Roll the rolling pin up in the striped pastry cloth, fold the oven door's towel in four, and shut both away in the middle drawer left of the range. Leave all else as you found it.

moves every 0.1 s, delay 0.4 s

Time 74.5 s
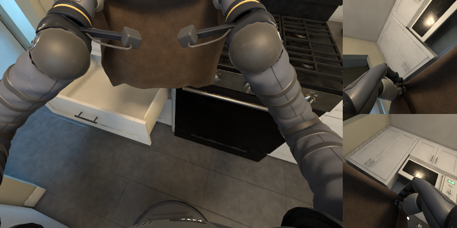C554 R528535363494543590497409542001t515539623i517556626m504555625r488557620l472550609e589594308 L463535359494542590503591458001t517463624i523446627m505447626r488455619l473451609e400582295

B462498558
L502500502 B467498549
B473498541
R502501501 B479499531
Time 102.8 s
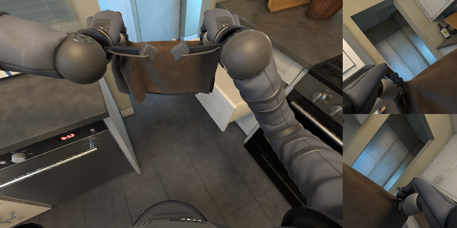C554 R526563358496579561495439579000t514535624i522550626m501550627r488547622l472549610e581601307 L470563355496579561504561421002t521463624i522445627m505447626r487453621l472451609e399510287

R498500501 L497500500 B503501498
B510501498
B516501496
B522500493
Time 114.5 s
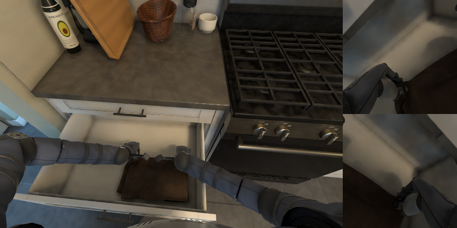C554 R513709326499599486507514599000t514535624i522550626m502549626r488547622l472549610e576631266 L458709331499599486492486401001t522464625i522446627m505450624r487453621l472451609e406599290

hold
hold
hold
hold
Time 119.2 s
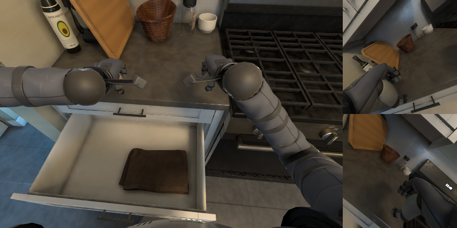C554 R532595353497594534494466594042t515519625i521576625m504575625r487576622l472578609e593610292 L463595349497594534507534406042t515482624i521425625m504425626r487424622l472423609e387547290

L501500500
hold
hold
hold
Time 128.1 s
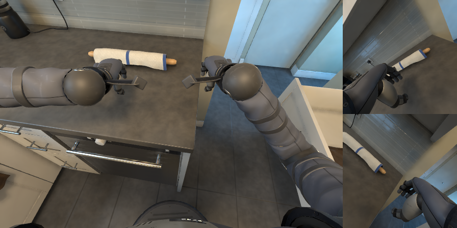C554 R532595353497594534493466594042t515519625i521576625m504575625r487576622l472578609e592610294 L463595348498594534507534406042t515482624i521425625m504425626r487424622l472423609e386548289

L501498498
hold
hold
L500501501
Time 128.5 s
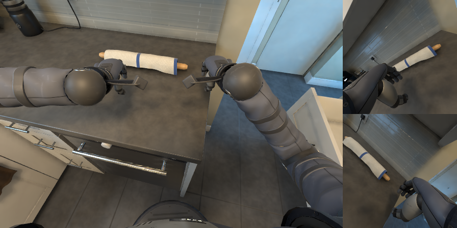C554 R532595353497594534493466594042t515519625i521576625m504575625r487576622l472578609e593610291 L463595348498594534507534406042t515482624i521425625m504425626r487424622l472423609e387548290

hold
hold
hold
hold
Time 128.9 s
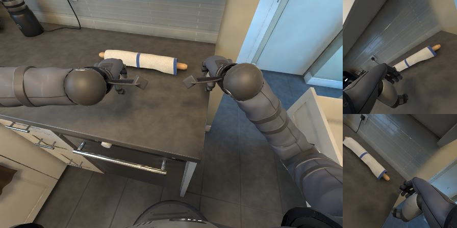C554 R532595353497594534493466594042t515519625i521576625m504575625r487576622l472578609e593611292 L463595349497594534507534406042t515482624i521425625m504425626r487424622l472423609e387548290

R488502516498503500500t500494500i500505500m500506500r500506500l500506500 L493502521498502500500t500505500i500495500m500495500r500495500l500494500 B500500500
R477504532497505500500t500486500i500513500m500514500r500513500l501511500 L486504542497505500500t500514500i500486500m500486500r500486500l501489500
R470504540496505500500t500479500i500521500m500519500r500517500l501516498 L481505552496506500500t500521500i500480500m500482500r500482501l500484498e498498497
R470504540496506500500t500478499i500519501m500522500r500518500l500516495 L481505553496506500500t500522499i500481500m500479500r500478500l500484495e501496501
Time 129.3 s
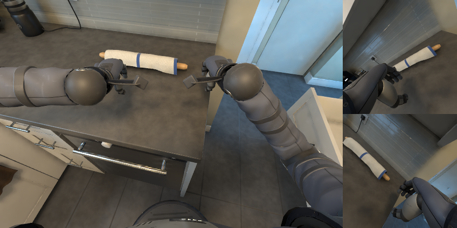C554 R532595353497594534493466594042t515519625i521576625m504575625r487576622l472578609e593611292 L463595349497594534507534406042t515482624i521425625m504425626r487424622l472423609e387548291

R472504538497506500500r500513499 L483503552497506500500t500515499m500484499l500488495e506497506
R473504537497506501500i500506499r500510499l500507496e471480523 L484502550497506500500l499492496
R473503538497506501500l499506497e475474524 L483502550497506500500i500496500
R473504539497506500500e470475521 L482504551497506500500m500499500
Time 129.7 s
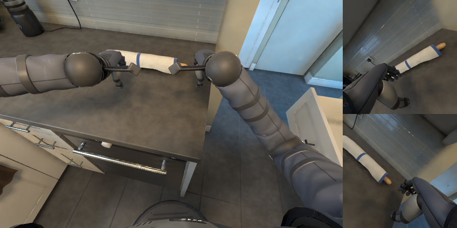C554 R523597366499596530500470596077t515501625i521594626m504592626r487591622l473593608e579607302 L457597365499596529500529404076t515499625i521407626m504409626r487408623l473408608e387547290

R472504539496506500500e464478517 L483505552497506500500l500498499
R472504538497506501500e461476515 L483504551497506500500
R473504537497506501500e461473513 L484503549497506500500
R475504534497505501500e466466514 L485502547497506500500
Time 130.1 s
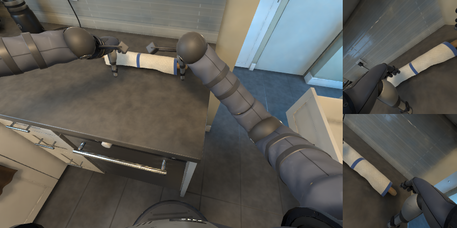C554 R511599382502597524509476597096t515490624i521601626m504603626r487604621l473600605e565598312 L450599387501597524491524403096t515510624i521397625m504396625r487396622l472399604e392546295

R483502523499504500500e479473509 L490502531
L496500513
R500499501501500501500
hold
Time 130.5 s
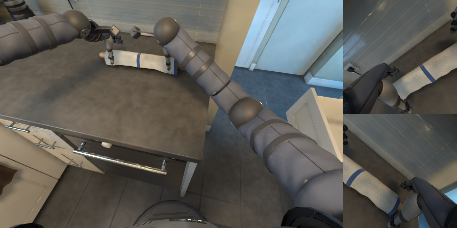C554 R499601398504598518517482597096t515490624i521601626m504604626r487604621l472602604e549585318 L443601408503598518483518403096t515510624i521398625m504396625r487396622l472397603e404549305

hold
hold
L499501501
R499500500 L499500500
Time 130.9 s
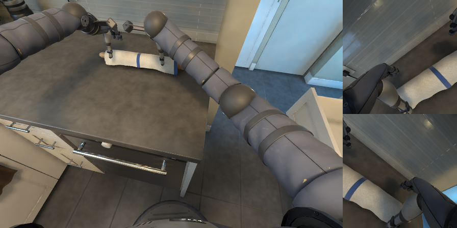C554 R496601402504598517520482596096t515490624i521601626m504604626r487604621l472602604e547583319 L441601413504598517481517403096t515510624i521398625m504396625r487396622l472397603e407550307

hold
hold
hold
R500512500e505500501 L500513500
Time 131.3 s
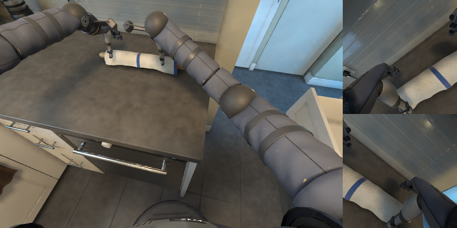C554 R496601402504598517520482596096t515490624i521601626m504604626r487604621l472602604e547583318 L440601413504598517481517403096t515510624i521398625m504396625r487396622l472397603e407550307

R500524500e510500502 L500525500
R501529500e510502501 L500530500
R501526500e505506499 L500526501
R501523500 L500523500
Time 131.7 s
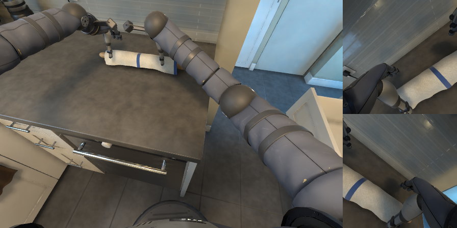C554 R495603402503598517519482596096t515490624i521601626m504604626r487604621l472602604e548583319 L440603414504598517481518403096t515510624i521398625m504396625r487396622l472397603e407551307

R500519500 L500518499
R500510499 L500510499
R500503499 L500503500
R500500500
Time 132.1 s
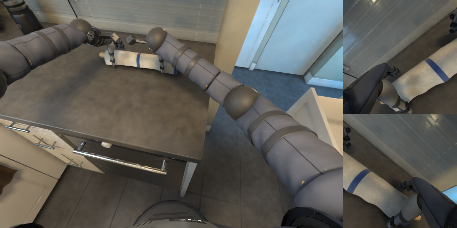C554 R496615402504598517520482596096t515490624i521601626m504604626r487604621l472602604e551585318 L440615414504598517481517403096t515510624i521398625m504396625r487396622l472397603e408557307

Rt500506501i500499500m500496500r500495500l500496502 Lt500494501i500502500m500505500r500503500l500503502
Rt500514501i500491500m500489500r500488500l500490505 Lt500486501i500510500m500513500r500511500l500509504
Rm500489500r500488500l500489504 Lm500512500r500511500l500509504
Rt500511500i500494499m500489500r500488500l500489503 Lt500490499i500507498m500512500r500511500l500507503
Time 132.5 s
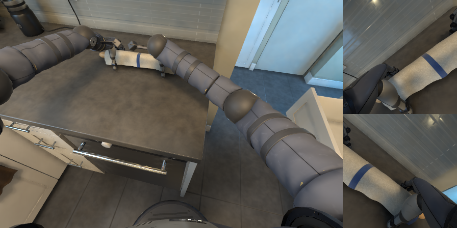C554 R496617402503598517520482596096t515491624i521601626m504604626r487604621l472602604e550586318 L440617414504598517481518403096t515510624i521398625m504396625r487396622l472397603e409558308

Rt500510500i500493499m500488500r500488500l500488501 Lt500491499i500508499m500512500r500511500l500509502
Rt500510500i500491500m500488500r500488500l500487500 Lt500488500i500511500m500512500r500511500l500516502
Rt500510500i500490500m500488500r500488500l500496500 Lt500487500i500513500m500512500r500511500l500515501
Rt500509500i500489500m500495500r500495500l500496500 Lt500490500i500512500m500505500r500510500l500505500
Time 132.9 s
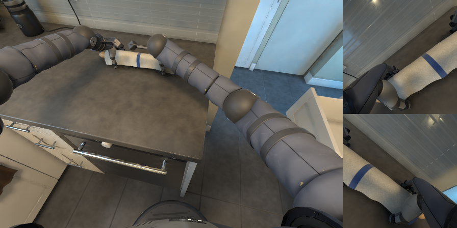C554 R496617402503598517520482596072t515504625i521591626m504591626r487590621l472588609e550586318 L440617414504598517481517403072t515496625i521409626m504410625r487409622l472406607e409558308

Rt500508500i500490500m500494500r500495500 Lt500502500i500505500m500501500r500505500l500503500
Rt500498499i500494499m500494499 Li500501500r500504500
Rt500501499i500497499m500498499r500496500l500498500 Lt500496499i500502499m500502499l500503500
Rt501507499i500496499m500498499l500498500 Lt500493499i500503499m500503499
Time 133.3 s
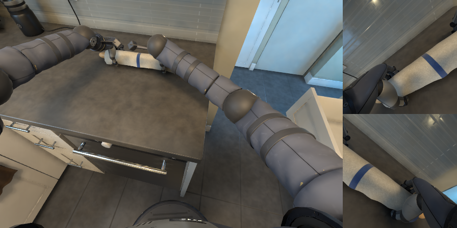C554 R496617402503598517520482596051t515514625i521580626m504579626r487576622l472578609e550586318 L440617414504598517481518403052t515487625i521421626m504420626r488423622l472423609e409558308

R500497499 L500498499
R500488499 L500489500m500503500
R501479499500500500500 L500479499r500501500
R503475496 L502474494
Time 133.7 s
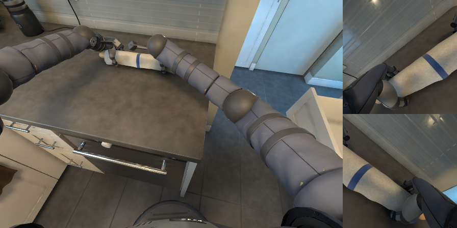C554 R496618402504598517520482596050t515511624i521577625m504577625r487572622l472575609e550586317 L440617414504598517481517403052t515488624i521421625m504421625r488426622l472425609e409558307

R505476491501499500500 L505475488501499500500t500493500i500504500l500501500
R507478487501498500500 L508479483501498500500
R509482483501497500500 L510482479501498500500
R512486479501497500500 L512485474501497500500
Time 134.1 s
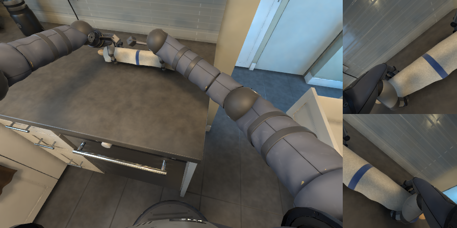C554 R496611402504598517520483597050t515512624i521577625m504577625r487572622l472574609e551584318 L441611413504598517481517403052t515488624i521421625m504421625r488427622l472425609e407555306

R514488476501497500500e527506497 L514487469501496500500e483486487
R515490473502496500500 L516488465502496500500e483487486
R516490471502495500500 L517490462502496499500e484493487
R517492469501495500500 L518491461502496499500e486496488
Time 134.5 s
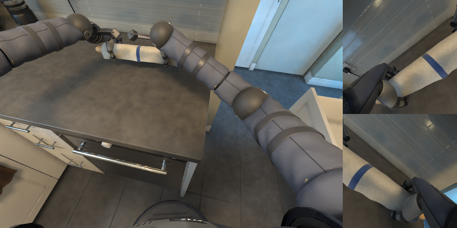C554 R500604395503598519516481597050t515512624i521577625m504577625r487572622l472574609e559586318 L444604404503598519484519403052t515488624i521422625m504421626r488427622l472426609e400549302

R517491470502495500500 L518491461502496500500e489497490
R517492470502495500500 L518492461501496500500e492496492
R517491470501496500500 L518492461501495499500e494496494
R517492470501496499500 L518492461502495500500e496497496
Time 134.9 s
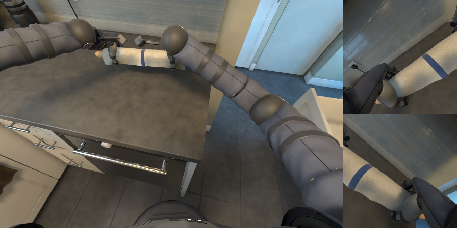C554 R507600383502598522510478597050t515512624i521577625m504577625r487572622l472574609e572590316 L451600389502597523491523403052t514488624i521422625m504421626r488427622l472426609e393546296

R517491470502495499500 L518492461502496500500e499495498
R517492470502495500500 L517492461501496500500
R517492471501495500500 L517492461501495500500
R517492471501495500500 L518491462501495500500
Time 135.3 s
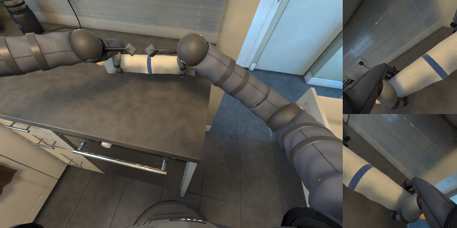C554 R515597371501597525503475597050t515512624i521577625m504577625r487572622l472574609e583592311 L459597373500597526498526403052t514488624i521422625m504421626r488427622l472426609e390544293

R516492472502496500500 L516492465501496500500
R510495482 L510495477
hold
R499499500
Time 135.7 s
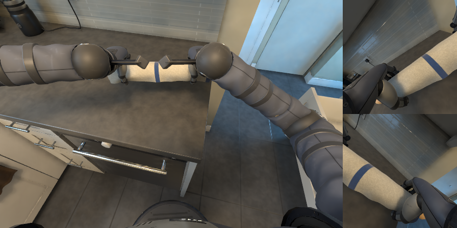C554 R523593359499596528496472596050t515512624i521577625m504577625r487572622l472574609e594593306 L466593356499596529504529404052t514488624i521422625m504421626r488427622l472426609e391543294

hold
hold
hold
R501498499 L502498498
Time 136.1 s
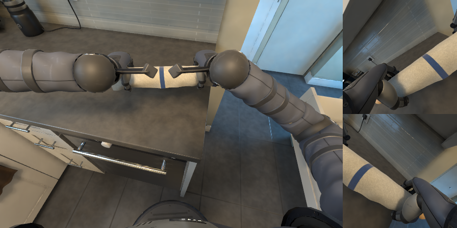C554 R525592354498596529494470595050t515512624i521577625m504577625r487572622l472574609e597594304 L469592351498596529506529405052t514488624i521422625m504421626r488427622l473426609e392542295

R500497498 L502498498
Le502496501
L501499498
R500499499
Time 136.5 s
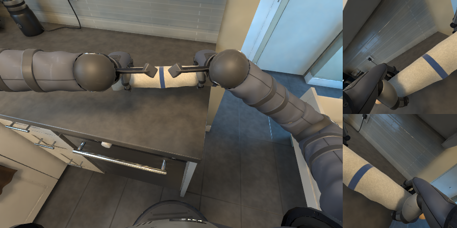C554 R525592354498596529494471595050t515512624i521577625m504578625r487572622l472574609e597594305 L469592351498596529506529405052t514488624i521422625m504421626r488427622l472426609e392542295

hold
Rt501501500i500496500m500496500r500502500l500502500
Rt501505500i500498500m500499500r501500500l501500500
Rt501509500i500497500m500498500
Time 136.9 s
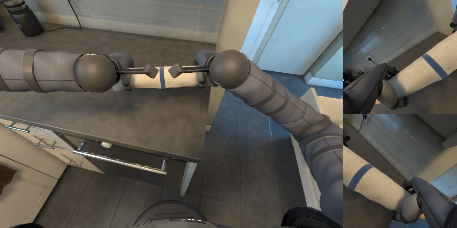C554 R525592354498596529494471595050t514512624i521577625m504578625r487572622l472574609e597594304 L469592350498596529506529404052t514488624i521422625m504421626r488427622l472426609e393542295

Rt501515499i500495499m500497499r500499500l500499500
Rt502522497i500490499m500495499
Rt502525495i500488498m500493498
Rr500499500l500499500
Rt502525496i500487498m500492498
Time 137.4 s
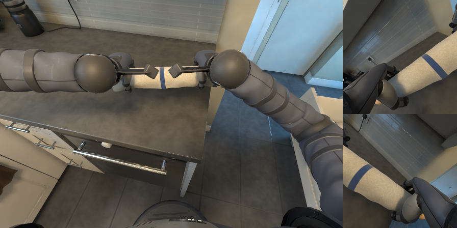C554 R525592354498596529494471595050t514512625i521577626m504577626r488572622l473574609e597594304 L469592350498596529506529404052t514488624i521422625m504421626r488427622l472426609e393542295

hold
Rr500499500
Ri499486498m500491498l500499500
hold
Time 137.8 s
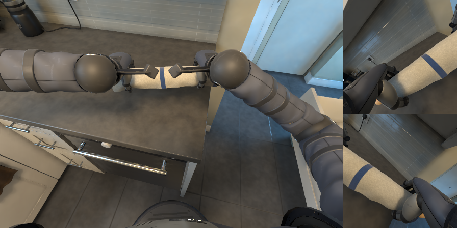C554 R525592354498596529494471595048t514515624i521578626m504578626r488572622l472573609e597594304 L469592350498596529506529404053t514489624i521422625m504421626r488427622l472426609e393542295

R499499500
hold
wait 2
B499500498
B496500491
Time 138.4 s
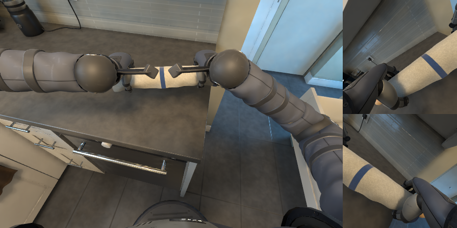C554 R525592354498596529494471595048t514515624i521578626m504578626r488571622l472572609e597594304 L469592350498596529506529404053t514489624i521422625m504421626r487427622l472426609e393542295

B491500481
B486500471
R502498497 L503497498 B481501461
R502498497 B476501453
B473501446
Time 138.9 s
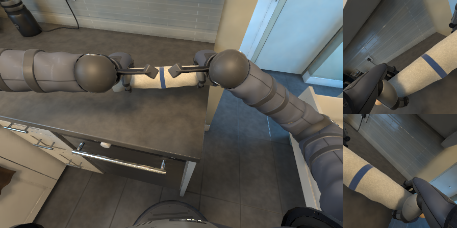C555 R525592354498596529494471595048t514515624i521578626m504578626r488571622l472572609e597594304 L469593350498596529506529404053t514489624i521422625m504421626r487427622l472426609e393542295

B470502440
B467502432
B464502428
R501498498 L502498498 B462503424
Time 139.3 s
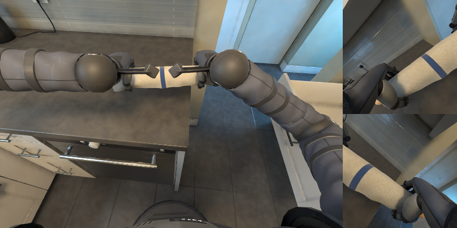C554 R525592354498596529494471595048t514515624i521578626m504578626r488571622l472572609e597594304 L469592350498596529506529404052t514489624i521422625m504421626r487427622l472426609e393542295

B461503420
B460503420
B460503421
B461503421
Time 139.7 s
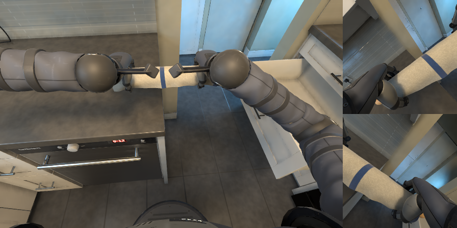C554 R525592354498596529494471595047t514515624i521578626m504578626r487571622l472572609e597594304 L470592350498596529506529404053t514489624i521422625m504421626r487427622l472426609e393542295

B463503424
B464503428
B466503433
L499499499 B469502439
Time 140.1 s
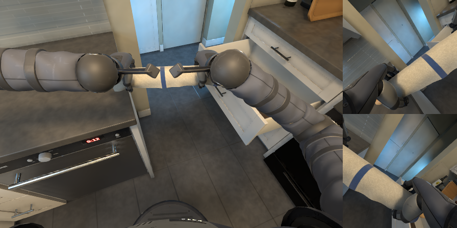C554 R526592354498596529494471595047t514516624i521578626m504578626r487571622l472572609e597594304 L470592350498596529506529404052t514489624i521422625m504421626r487427622l472426609e393542296

B473502446
B476502453
B480501461
R499499500 L499499500 B485501471
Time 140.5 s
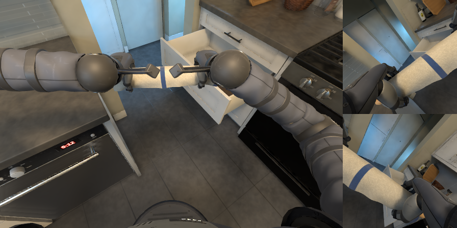C554 R525592354498596529494471595047t514516624i521578626m504578626r487571622l472572609e597594304 L470592350498596529506529404052t514489624i521422625m504421626r487427622l472426609e393542296

R498499500t503523495 B490501479
L498500500 B495501487
R498500501 L498500500
hold
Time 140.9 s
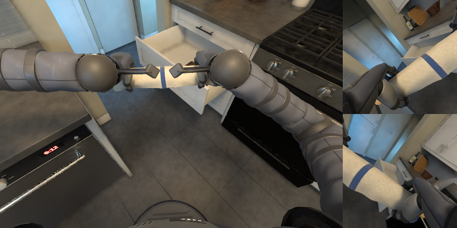C554 R525592354498596529494471595047t514516624i521578626m504578626r488571622l472572609e597594305 L470592350498596529506529405053t514489624i521422625m504421626r487427622l472426609e393542296

hold
R500498499500500500500
L501498499
hold
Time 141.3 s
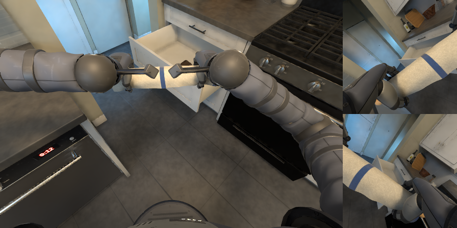C554 R525592354498596529494471595047t514516624i521578626m504578626r488571622l472572609e597594304 L469592350498596529506529404053t515489624i521422625m504421626r487427622l472426609e393542295

hold
hold
hold
hold
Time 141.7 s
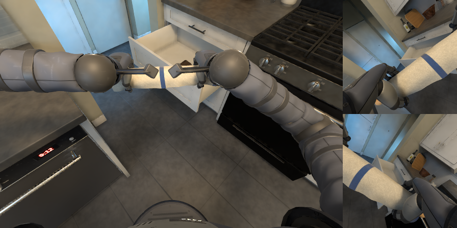C554 R525592354498596529494471595047t514516624i521578626m504578626r488571622l472572609e597594305 L469592350498596529506529404053t515489624i521422625m504421626r487427622l472426609e393542295

B501500500
B505500500
B511500500
B518500498
B523500496
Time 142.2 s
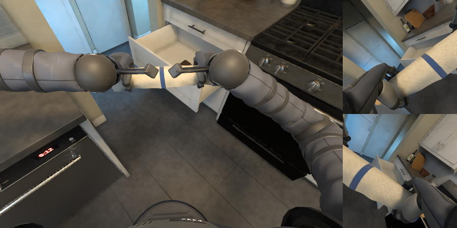C554 R525592354498596529494471595047t514516624i521578626m504578626r488571622l472572609e597594305 L469592350498596529506529404053t515489624i521422625m504421626r487427622l472426609e393542295

B529500494
B534499493
L500499500 B539499493
B544499495
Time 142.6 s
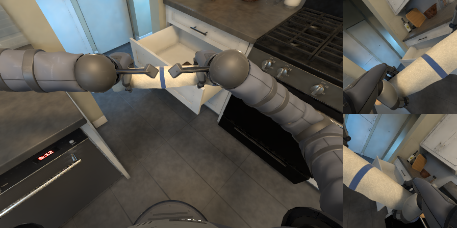C554 R525592354498596529494471595047t514516624i521578626m504578626r488571622l472572609e597594305 L469592350498596529506529405053t515489624i521422625m504421626r487427622l472426609e393542296

B549499496
B554499496
B558499497
B561499498
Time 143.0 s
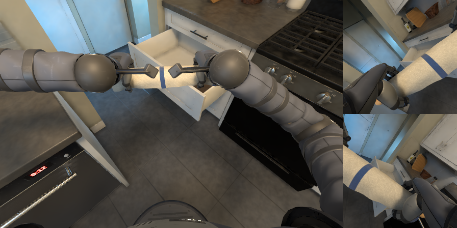C554 R525592354498596529494470595047t514516624i521578626m504578626r488571622l472572609e596594305 L469592350498596529506529405053t515489624i521422625m504421626r487427622l472426609e392542296

B564499498
B567499498
B569499499
B571499500
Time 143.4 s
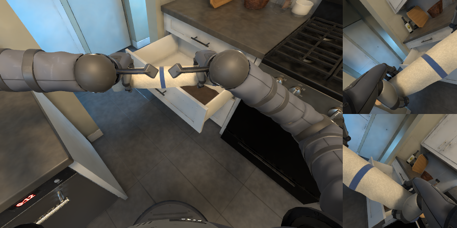C554 R525592354498596529494471595047t514516624i521578626m504578626r488571622l472572609e597594305 L469592350498596529506529404053t515489624i521422625m504421626r487427622l472426609e393542295

B573499500
B574499501
B574499501
B573500501
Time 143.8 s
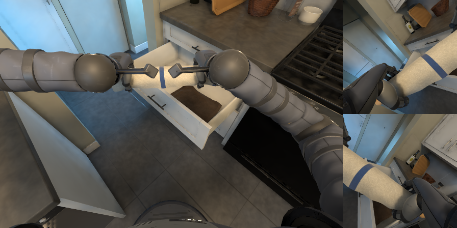C554 R525592354498596529494471595047t514516624i521578626m504578626r488571622l472572609e597594305 L469592350498596529506529404053t515489624i521422625m504421626r487427622l472426609e393542295

B573500501
B572500500
B571499499
B569499499
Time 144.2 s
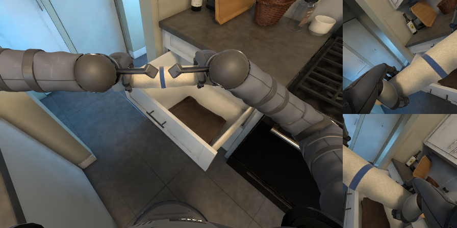C554 R525592354498596529494471595047t514516624i521578626m504578626r488571622l472572609e597594304 L469592350498596529506529404053t515489624i521422625m504421626r487427622l472426609e393542295

B567500500
B564500501
B561500500
B557500499
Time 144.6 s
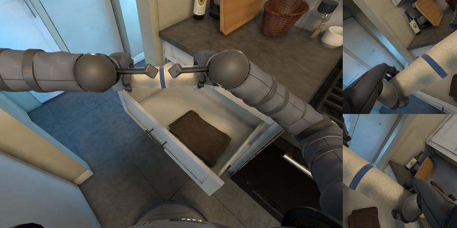C554 R525592354498596529494471595047t514516624i521578626m504578626r488571622l472572609e597594304 L469592350498596529506529404053t515489624i521422625m504421626r487427622l472426609e393542295

B553500500
B548500499
B543500499
B539500499
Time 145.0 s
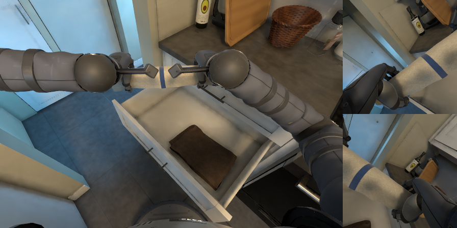C554 R525592354498596529494471595047t514516624i521578626m504578626r488571622l472572609e597594304 L469592350498596529506529404053t515489624i521422625m504421626r487427622l472426609e393542295

B534500500
B528500500
B522500500
B517500500
